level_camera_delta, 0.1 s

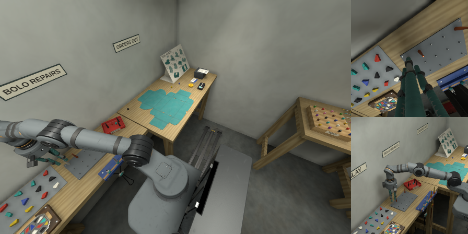R -659 677 261, 1 100 1, 34 -1 94, 28. Base. Camera 1598, 0 75 66, 100 0 0

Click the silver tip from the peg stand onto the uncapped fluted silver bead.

R499528500500500500500 B500500500
